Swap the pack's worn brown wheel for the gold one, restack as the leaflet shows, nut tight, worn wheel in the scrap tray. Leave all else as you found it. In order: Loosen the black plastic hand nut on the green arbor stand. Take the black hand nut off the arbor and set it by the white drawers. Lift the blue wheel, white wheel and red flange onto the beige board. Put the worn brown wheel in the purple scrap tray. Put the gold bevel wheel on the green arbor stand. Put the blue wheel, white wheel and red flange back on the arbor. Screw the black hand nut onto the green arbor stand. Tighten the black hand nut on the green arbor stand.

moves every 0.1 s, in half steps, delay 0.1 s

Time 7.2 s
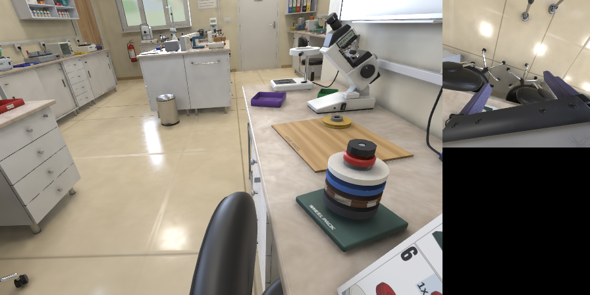C528 R441536242500600500449500586110e363499202

hold
Re507516499
Re513542497
Re523558499
Re524562497
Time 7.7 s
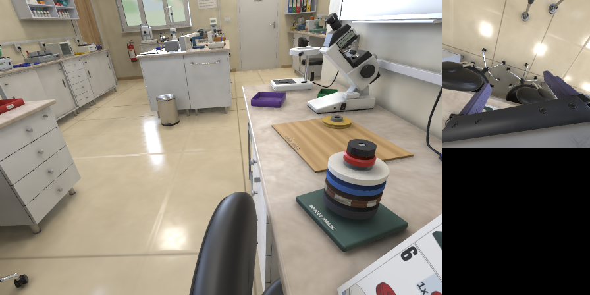C528 R441536242500600500449500586110e365506202

Re520548501
hold
hold
hold
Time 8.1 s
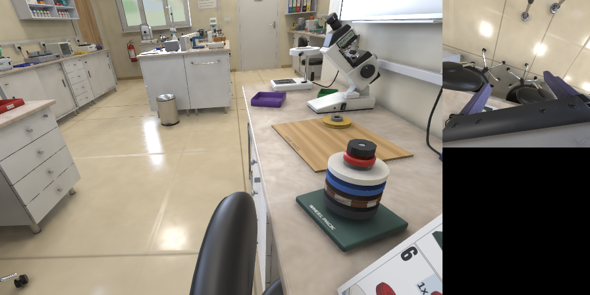C528 R441536242500600500449500586110e368512202

hold
B503502499
B509506499
B515510498
B521513497
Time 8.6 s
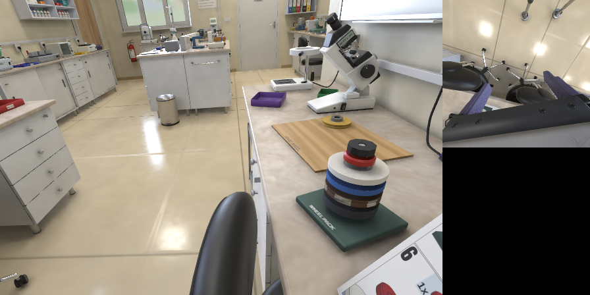C528 R443536245500600500449500586110e369512205

B526516495
B531520494
B536523494
B541526493
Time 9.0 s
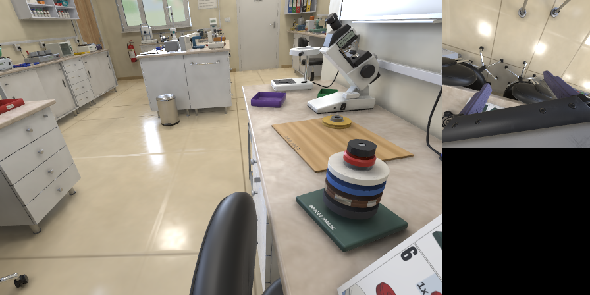C528 R449536255500600500450500587110e375512216

B545529492
B549532491
B553534491
B557536490
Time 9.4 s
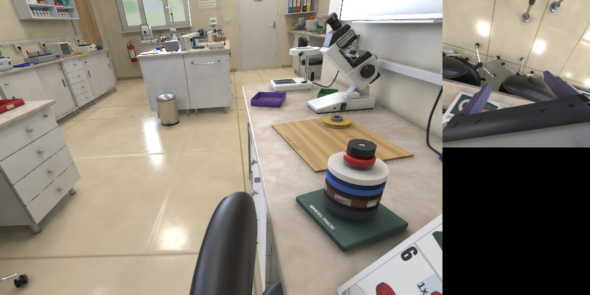C528 R459536272500600500453500588110e384512235

B560537490
B562539489
B563540489
B565541489
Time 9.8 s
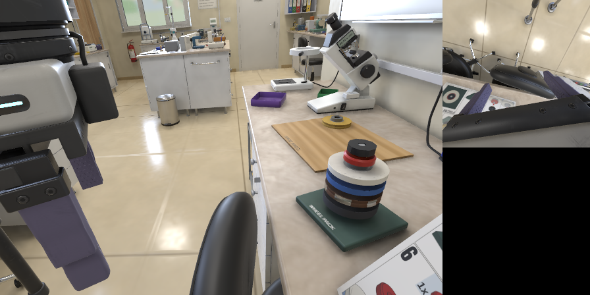C528 R473536293500600500455500589110e397512259

B566542489
B567542489
B566542488
B566542488
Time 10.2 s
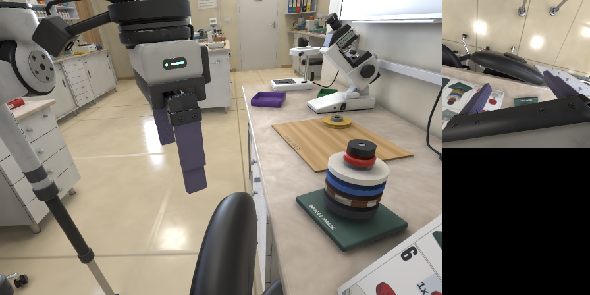C528 R489536316500600500458500591110e412512284

B564541489
B563540490
B561538490
B559537489
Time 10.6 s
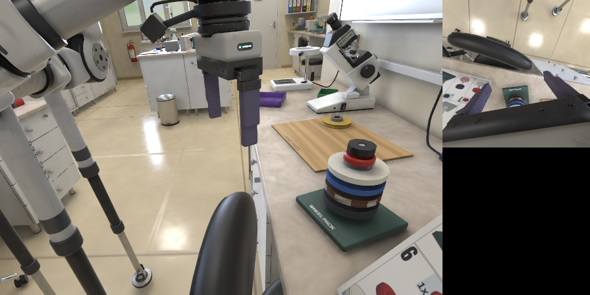C528 R505536337500600500461500592110e426512308

B555535490
B552533491
B548531492
B544528492
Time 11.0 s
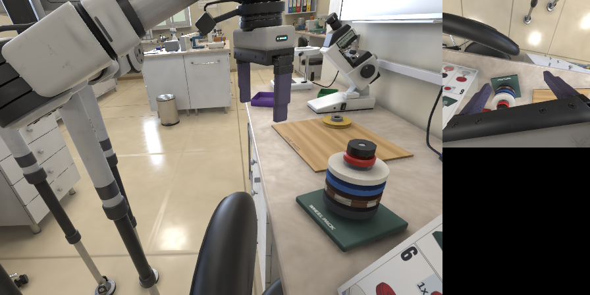C528 R518536355500600500463500593110e439512327

B539525493
B534522494
B529519495
B524515496
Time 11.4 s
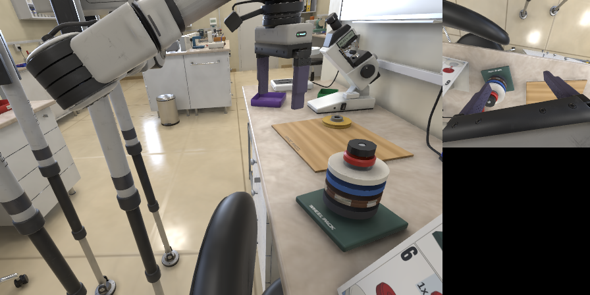C528 R528536366500600500465500594110e448512340

B518512497
B513508498
B507505499
hold
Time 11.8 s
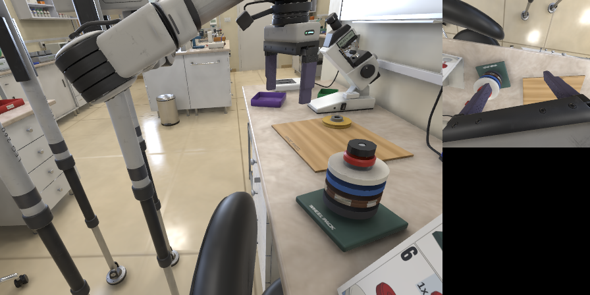C528 R531536371500600500466500594110e452512345

hold
hold
R517508486500500500460e500484500
R536516471500500500460e503466500
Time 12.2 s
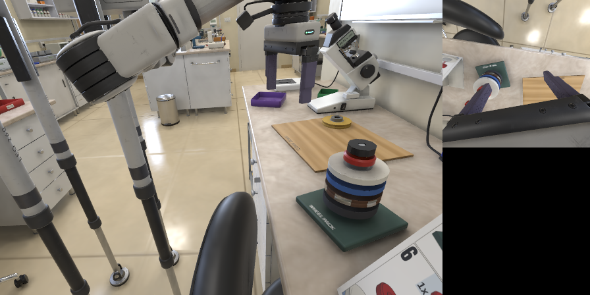C528 R532537370500600500466500594110e452511345

R552522457500500500460e514442504
R563526448500500500460e521436506
R568530444e538456507
R566528442499500498500
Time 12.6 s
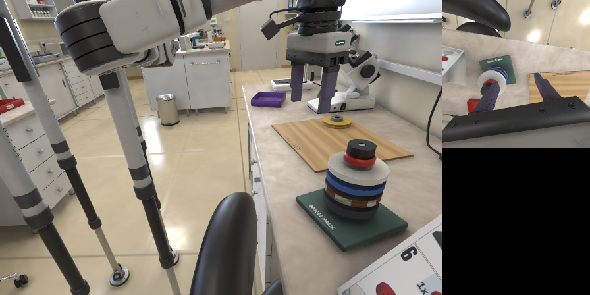C528 R544542360499600501466499594062e457500346

R556524451
R541518464
R523510480
hold
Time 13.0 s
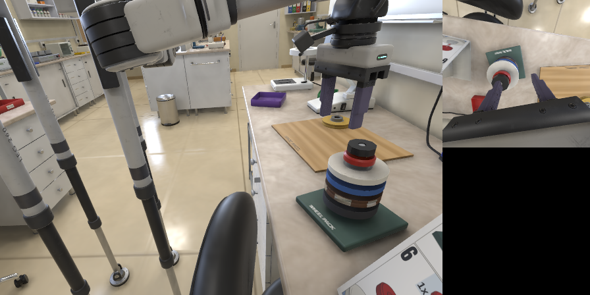C528 R553546353500600500466499594062e464502347

hold
R501500502
hold
R506504492500506500500
R516508476500518500500
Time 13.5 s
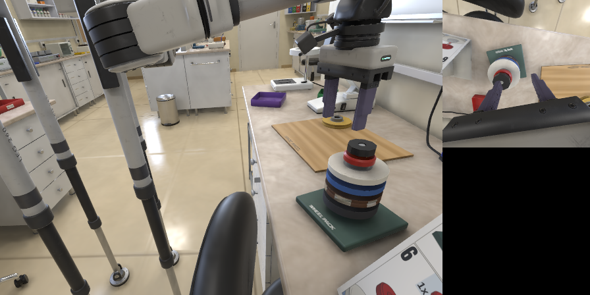C528 R553546352500600500466500594062e464502347

R525512465500526500500e520498504
R528518459500532500500
R524526466500532500500
R514538480500530500500
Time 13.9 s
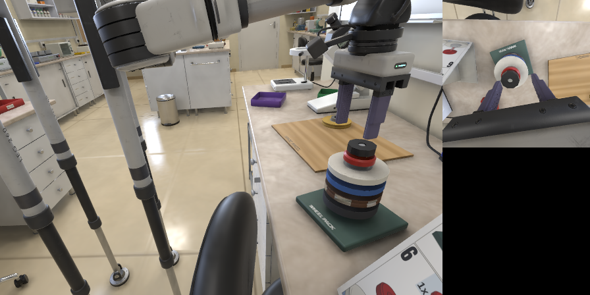C528 R558549345500600500484500599062e469503347

R506540492499524498500
R502536499499516498500
R500524500
R500512500
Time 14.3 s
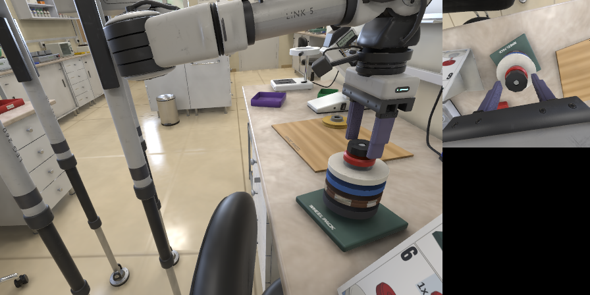C528 R559556344500600500499500600062e469507347

R500502500500500500500
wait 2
R500500500500500500460
R500500500500500500460
R500500500500500500460
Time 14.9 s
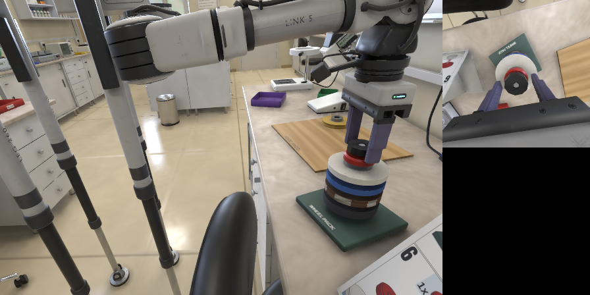C528 R559557344500600500499500600062e469507347

hold
R500500500500500500460
R500500500500500500490
R500500500500478500490e500494500
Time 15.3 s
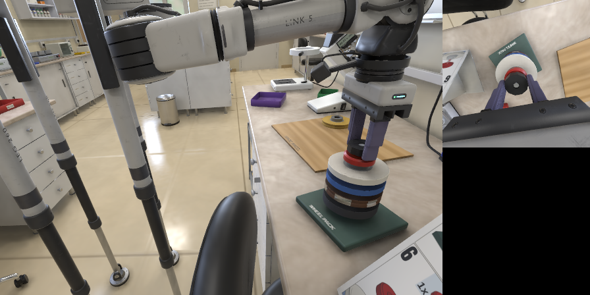C528 R559557344500600500499500600043e469507347

R500498500500438500490
R500498500500406500500
R500498500500394500500e500502500
R500498500500392500500
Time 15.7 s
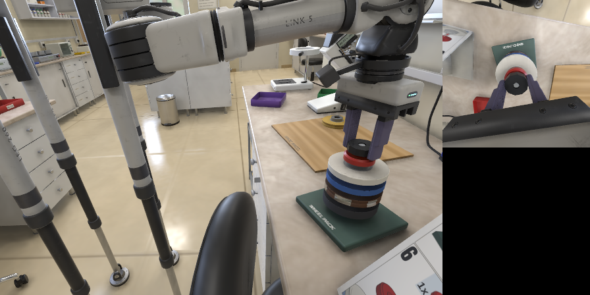C528 R559557344500600500448500585043e469508347

R500498500500392500500e503498500
R501498502500394500500
R500498503500394500500e503498500
R498498501500394500500
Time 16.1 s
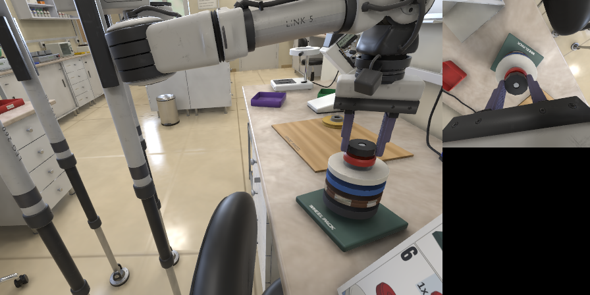C528 R560557344500600500404500527043e469508347

R498498501500392500500e500500500
R498498501500394500500
R498498501499394498500e494500500
R498498501499394498500
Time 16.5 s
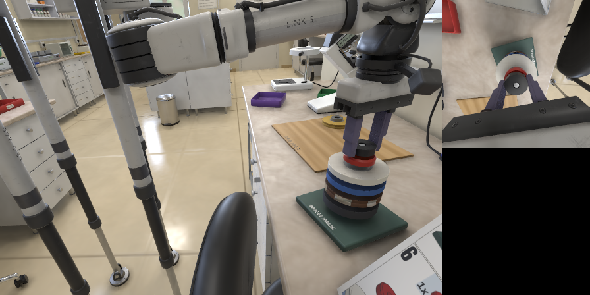C528 R560557344500600500411500454043e469508347

R498498501500392500500e497498500
R498498501500392500500
R498498501500394500500
R498498501500416500500e500500500
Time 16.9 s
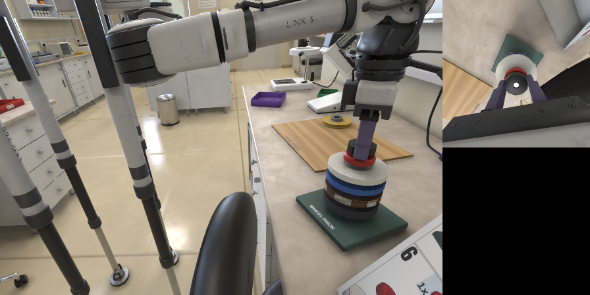C528 R560557344500600500466500406043e470509347

R497498500500456500500
hold
hold
R497498500500500500511
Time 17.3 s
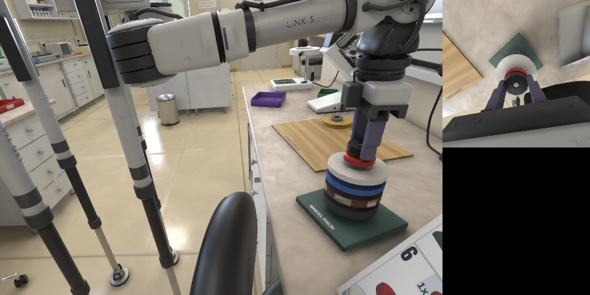C528 R560557344500600500485500401043e470509347

hold
hold
hold
hold
hold
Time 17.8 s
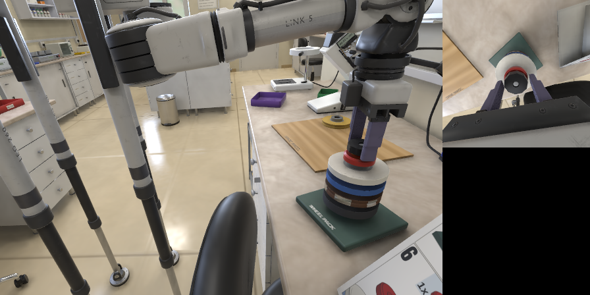C528 R559556344500600500485500401054e469508347

R500502500500508500500
R500502500500546500500
R501502502500586500500e503500500
R501500502500610500500
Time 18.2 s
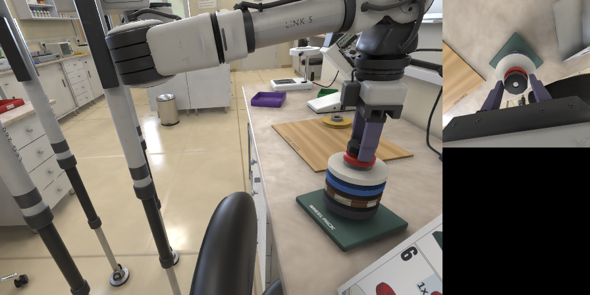C528 R559557344500600500457500410054e469509347

R500500500500614500500e500494500
R500500500500616500500
R499500498500616500500e497494500
R500500500500616500500
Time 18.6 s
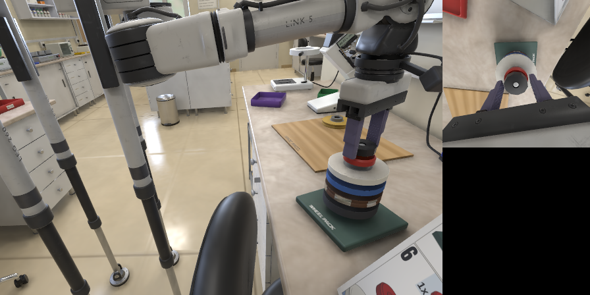C528 R559557344500600500405500469054e469508347

R500500500500614500500e503496500
R501500502500614500500
R500500500500614500500e503494500
R500500500502616499500
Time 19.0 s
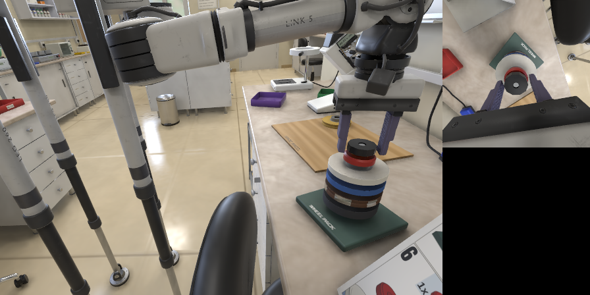C528 R560557344500600500412500547054e469508347

R500500500502616499500e497494500
R500500500500616500500
R500498500501614502500e498494501
R500498500500614500500
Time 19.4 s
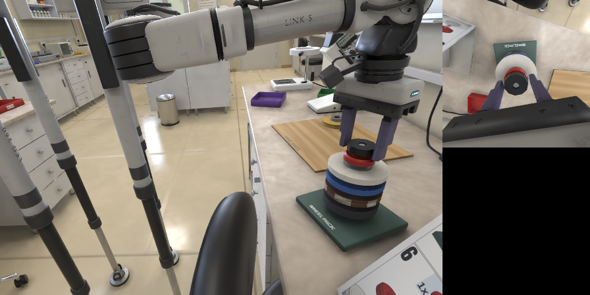C528 R560557344500600500473500596054e469507347

R499500498500616500500e497494500
R500500500500616500500
R500502500502616499500e497494500
R500502500502614499500
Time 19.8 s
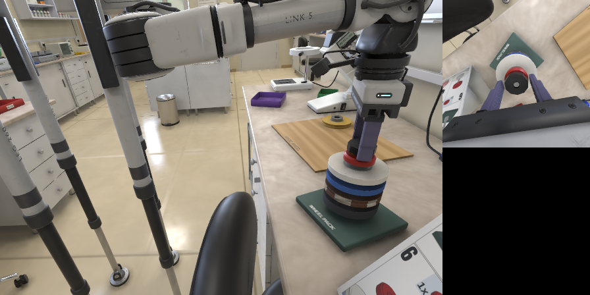C528 R559557344500600500551500586054e469506347

R500500500500614500500
R500498500501614502500e501492502
R500500500501616502500
R500500500500616500500
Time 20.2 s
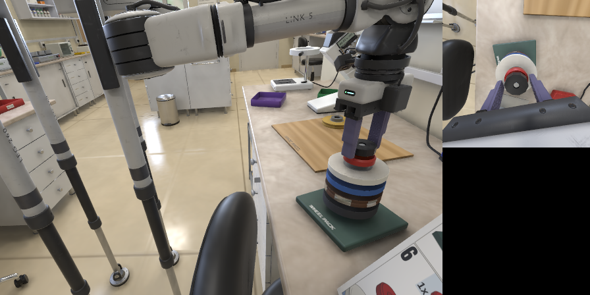C528 R559557344500600500597500523054e469505347

R500500500500616500500e497494500
R500500500500614500500
R500498500500614500500e497492500
R500502500500616500500
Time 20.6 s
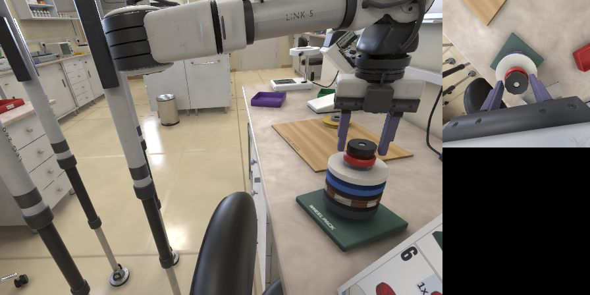C528 R559557344500600500584500446054e469504347

R500500500500608500500e496488501
R500500500500570500500
R500498500499528498500
hold
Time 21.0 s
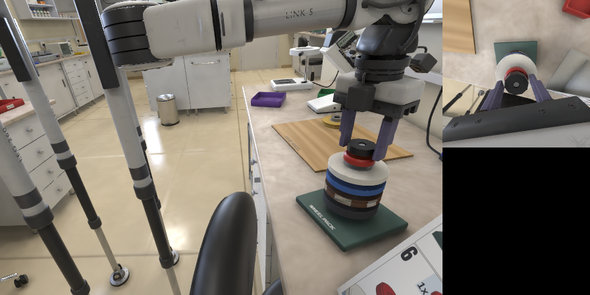C528 R559557344500600500546500411054e469503347

R500500500500500500500
hold
hold
R500500500500500500460
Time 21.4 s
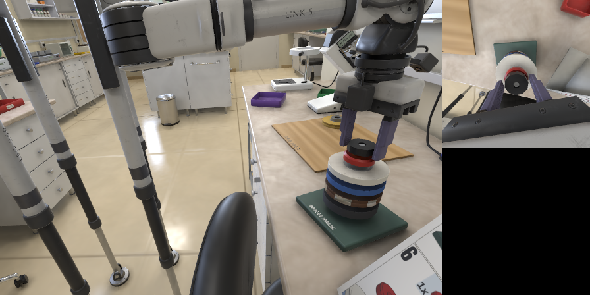C528 R559557344500600500546500411054e469503347

R500500500500500500460
R500500500500500500460
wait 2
R500500500500500500460
R500500500500500500490
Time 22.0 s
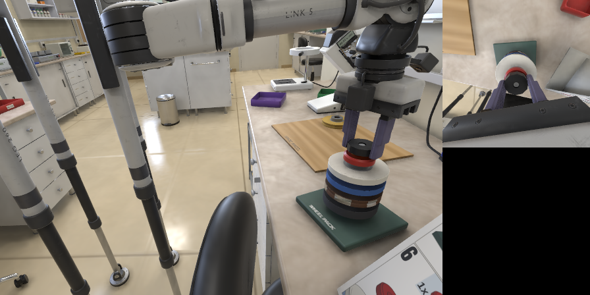C528 R560557344500600500546500411043e469503347

R500500500500500500490
R500500500500476500490
R500500500500432500500
R500500500500398500500e497504500
R500500500500386500500
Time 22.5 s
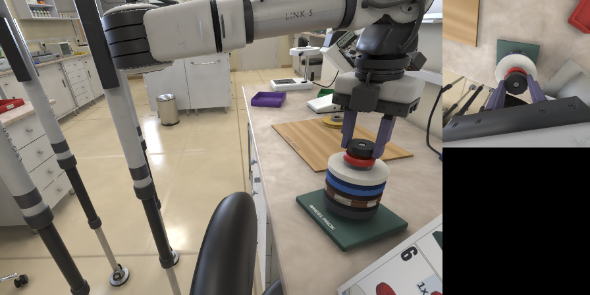C528 R560557344500600500577500436043e469504347

R500500500500386500500
R500500500500386500500e497504500
R500498500500384500500
R500498500500384500500
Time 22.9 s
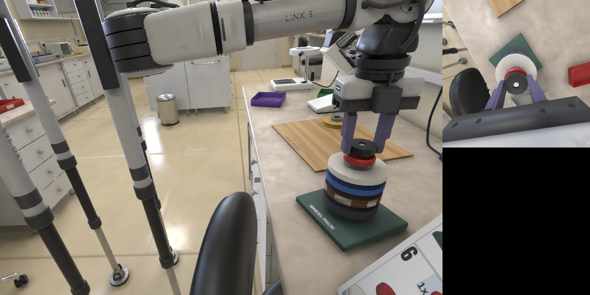C528 R560557344500600500599500511043e469505347

R498498501500386500500e502506499
R498498501500386500500
R498498501500384500500e500500500
R500498500500384500500
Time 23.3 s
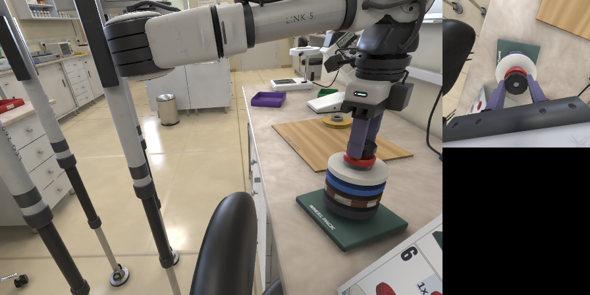C528 R560557344500600500561500579043e469506347

R500498500500384500500e503500500
R500498500499384498500
R498498501499384498500e494500500
R498498501499386498500
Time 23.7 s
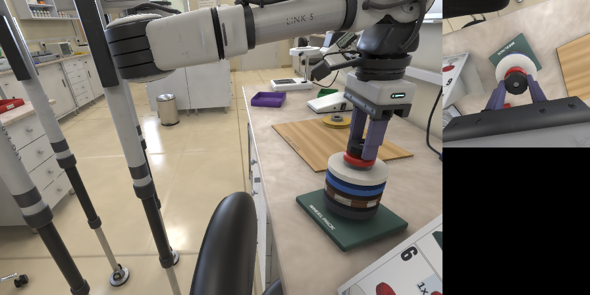C528 R560556344500600500485500599043e469507347

R498498501500386500500e500500500
R500498500500384500500
R500498500499384498500e494500500
R500498500499384498500
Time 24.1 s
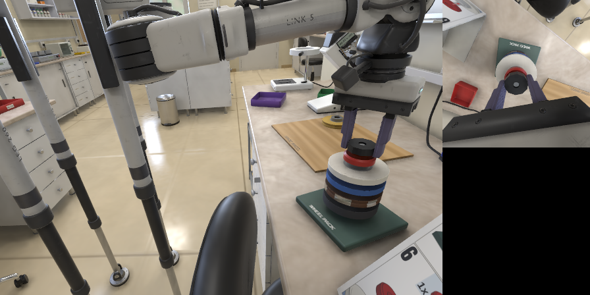C528 R560556344500600500418500557043e470508347

R500498500499384498500e494500500
R500498500499384498500
R500498500499386498500e497498500
R500498500499386498500
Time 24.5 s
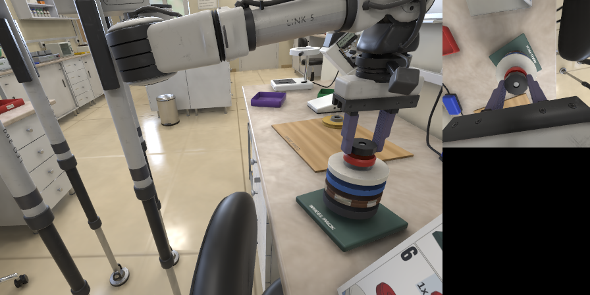C528 R560556344500600500402500481043e470508347

R500498500499384498500e496500498
R500498500500384500500
R500498500500384500500e500498500
R500498500500386500500
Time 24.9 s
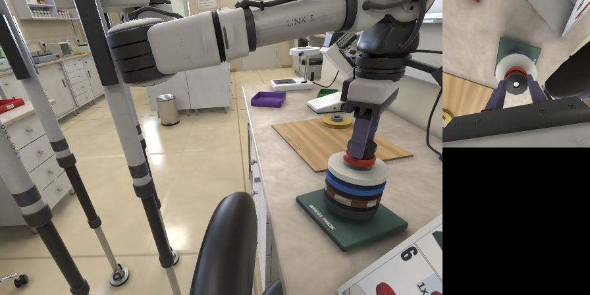C528 R560556344500600500446500416043e470508347

R500498500500410500500
R500498500502452499500
hold
R500498500500498500500
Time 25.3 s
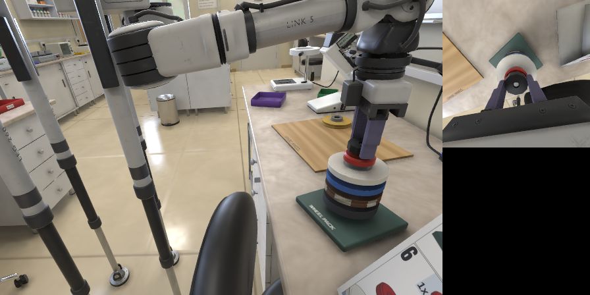C528 R560556344500600500485500401043e470509347

hold
R500498500500500500511
hold
hold
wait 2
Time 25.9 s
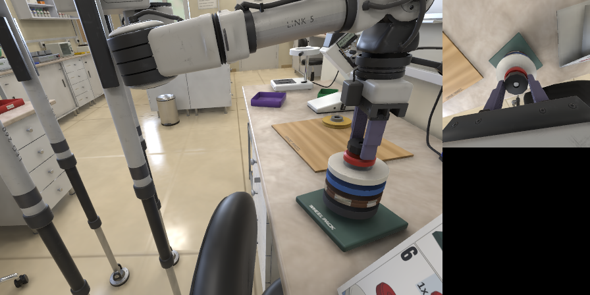C528 R560556344500600500485500401054e470509347

hold
R500502500500508500500e500494500
R500502500502544499500e494494500
R500502500502586499500
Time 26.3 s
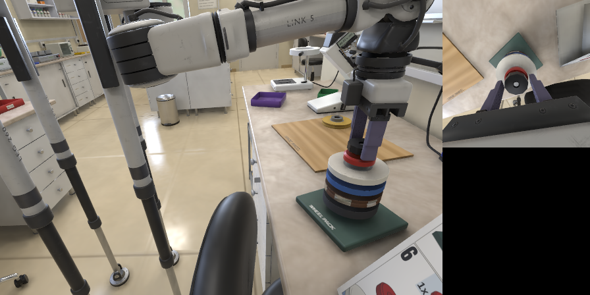C528 R560556344500600500474500404054e470508347

R498502501500610500500
R498500501500614500500e497496500
R500500500500614500500
R499500498500616500500e497494500
